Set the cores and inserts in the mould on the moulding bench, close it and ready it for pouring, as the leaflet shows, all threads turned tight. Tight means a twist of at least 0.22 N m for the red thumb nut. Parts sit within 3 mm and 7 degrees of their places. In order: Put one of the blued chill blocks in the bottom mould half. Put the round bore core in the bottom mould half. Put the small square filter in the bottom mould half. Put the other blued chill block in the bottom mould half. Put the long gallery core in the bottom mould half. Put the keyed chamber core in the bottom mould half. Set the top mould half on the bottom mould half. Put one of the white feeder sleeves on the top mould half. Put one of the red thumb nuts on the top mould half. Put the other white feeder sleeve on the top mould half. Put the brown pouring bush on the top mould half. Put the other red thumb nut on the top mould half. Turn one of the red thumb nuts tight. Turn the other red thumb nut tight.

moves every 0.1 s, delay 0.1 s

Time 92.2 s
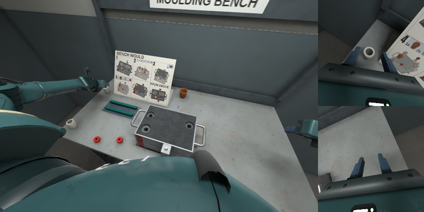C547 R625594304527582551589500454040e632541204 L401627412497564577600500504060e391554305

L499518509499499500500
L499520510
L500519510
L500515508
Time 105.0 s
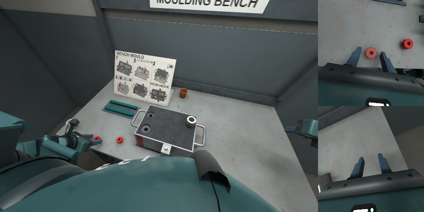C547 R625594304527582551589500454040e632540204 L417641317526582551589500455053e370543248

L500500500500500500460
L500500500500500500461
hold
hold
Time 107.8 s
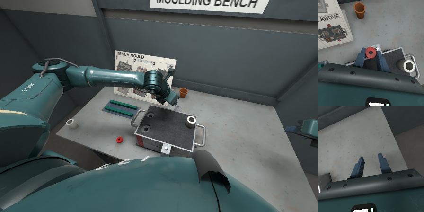C547 R625594304527582551589500454040e632540204 L521604351542583538567500426030e425551328

L509510501
L502507500
hold
hold
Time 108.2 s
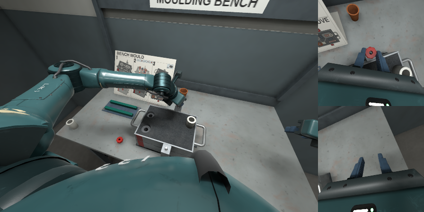C547 R625594304527582551589500454040e632540204 L525607351543582538566500425030e427552328

hold
L499500499
L499500497
L499501497
L500503498
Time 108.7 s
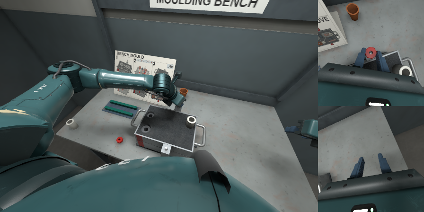C547 R625594304527582551589500454040e632540204 L525607350543582538566500425030e427553328

L500505500
L500506500
L500506500
L500505500
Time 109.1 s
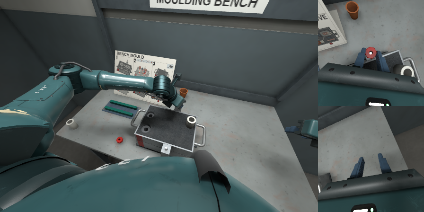C547 R625594304527582551589500454040e632540204 L525609350543582538566500425030e427554327

L500504500
L500503501
L500502501
hold
hold
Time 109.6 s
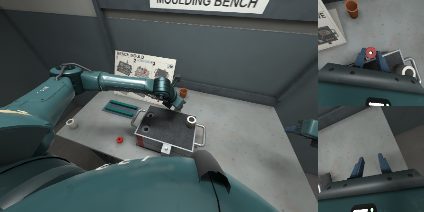C547 R625594304527582551589500454040e632540204 L525611350543582537566500425030e427554327

L500500500
hold
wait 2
L500500501500500500517
hold
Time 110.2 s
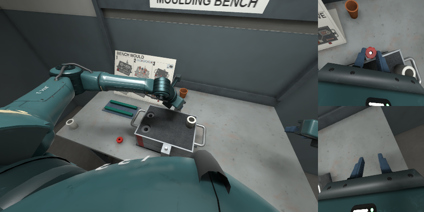C547 R625594304527582551589500454040e632540204 L525611350543582538566500425030e427554327

L500500500
hold
L500499500
L500494500
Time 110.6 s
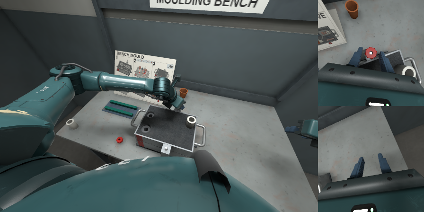C547 R625594304527582551589500454040e632540204 L525611350543582538566500425047e427554327

L499488499
L497480493
L495476487
L495479484
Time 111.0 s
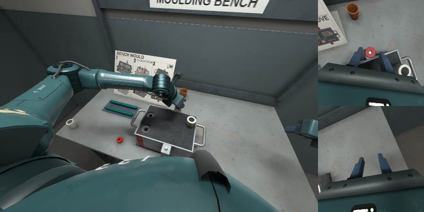C548 R625594304527582551589500454040e632540204 L524604348543582538566500425047e425551327

L495486485
L497493491
hold
hold
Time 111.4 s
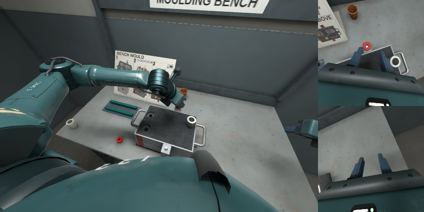C547 R625594304527582551589500454040e632540204 L522599343543582538566500425047e424550327

hold
B500500501
B500500504
B500500505
hold
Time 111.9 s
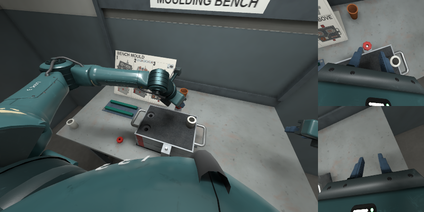C547 R625594304527582551589500454040e632540204 L522599343543582538566500425047e424550327

B500500501
B500500502
B500500504
B500500506
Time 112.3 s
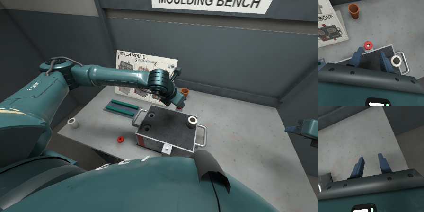C547 R625594304527582551589500454040e632540204 L522599343543582538566500425047e424550327

B500500507
B500500509
B500500510
B500500511
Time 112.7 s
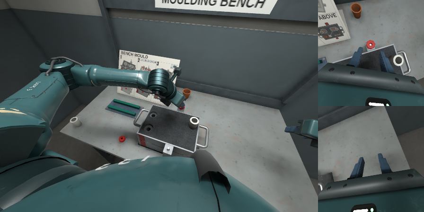C547 R625594304527582551589500454040e632540205 L522599343543582538566500425047e423550327

B500500512
B500500513
B500500514
B500500515
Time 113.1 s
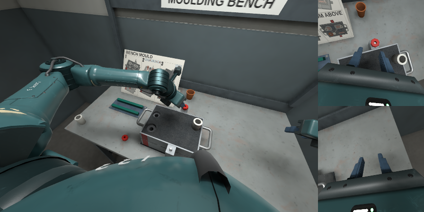C547 R625594304527582551589500454040e632540204 L522599343543582538566500425047e424550327

B500500516
B500500517
B500500517
B501500517
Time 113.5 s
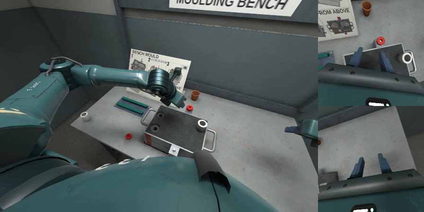C547 R625594304527582551589500454040e632540204 L522599343543582538566500425047e424550327

B501500517
B500500517
B500500517
B500500517
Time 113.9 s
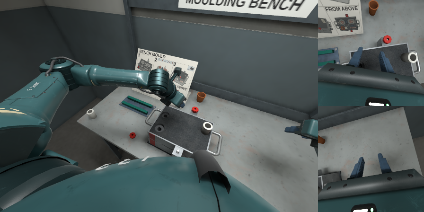C548 R625594304527582551589500454040e632540204 L522599343543582537566500425047e424550327

B500500517
B500500517
B500500516
B500500515
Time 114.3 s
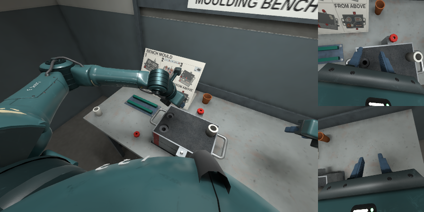C547 R625594304527582551589500454040e632540204 L522599343543582538566500425047e424550327

B500501514
B500501513
B500500512
B500499511
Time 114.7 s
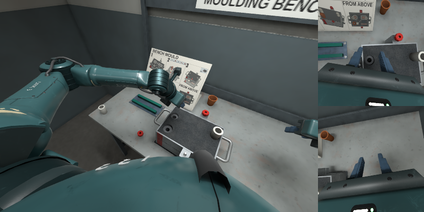C547 R625594304527582551589500454040e632540204 L522599343543582537566500425047e424550327

B500500510
B500500509
B500500508
B500500506
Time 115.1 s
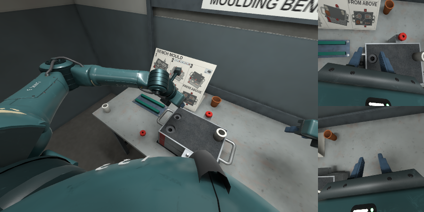C548 R625594304527582551589500454040e632540204 L522599343543582537566500425047e424550327

B500500504
B500500503
hold
hold
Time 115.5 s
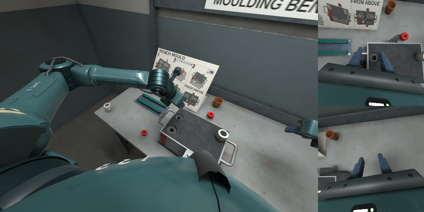C547 R625594304527582551589500454040e632540204 L522599343543582538566500425047e424550327

hold
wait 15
L489502503500498500513
L477505506500496500500
L466507508500495500500
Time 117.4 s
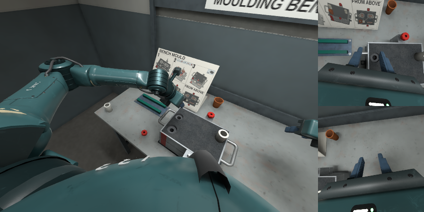C547 R625594304526582551589500454040e632540204 L519599344542582538568500426057e419550326

L458509510500493500500
L453509511500492500500
L451510512500492500500e461495477
L449510512500492500500e462493474
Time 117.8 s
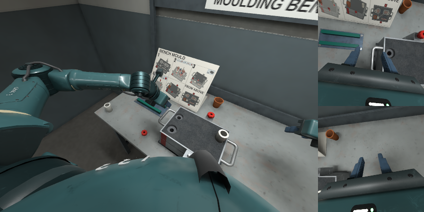C547 R625594304526582551589500454040e632540204 L503602348539582542574500433060e407550320

L449510512500492500500e464494472
L449510512500492500500e467493471
L450510512500492500500
L450510512500491500500
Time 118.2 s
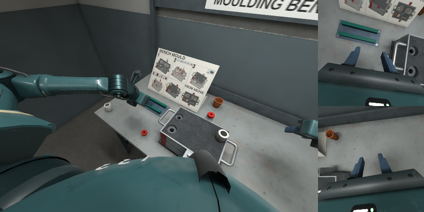C547 R625594304526582551589500454040e632540204 L481607353533582546582499442060e391547307

L450510512500491500500
L450510512500492500500
L449511512500492500500
L450510512500492500500
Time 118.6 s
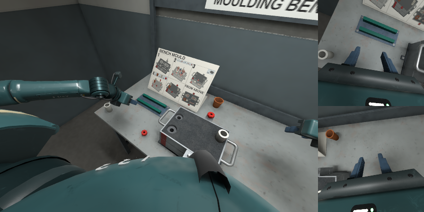C547 R625594304526582551589500454040e632540204 L458611358527582550588499453060e381544295

L450510512500492501500
L450511512500492500500
L451513511500492500500
L455515510500493500500
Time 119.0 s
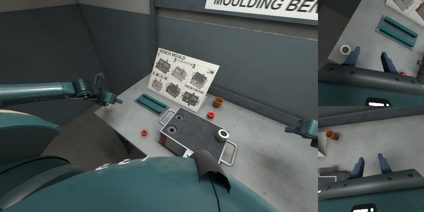C547 R625594304526582551589500454040e632540204 L436616363521582553593500464060e376540285

L461515509500494500500
L472514507500496500500
L480513505501497500500
L489508503
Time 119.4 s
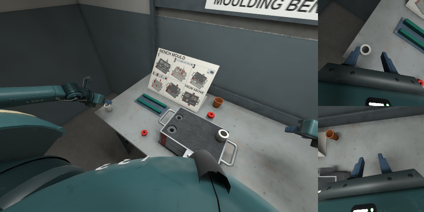C547 R625594304527582551589500454040e632540204 L419622367516582555596499472060e375539282

L496503501500499501500
hold
hold
L502506502
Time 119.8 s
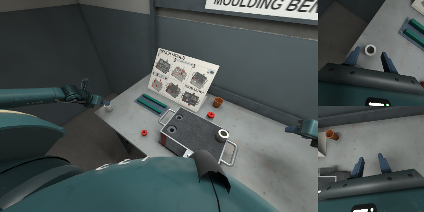C547 R625594304527582551589500454040e632540204 L416625367515582555597500474060e375540283

L503513504
L503520506
L503523508500500499500
L503521508
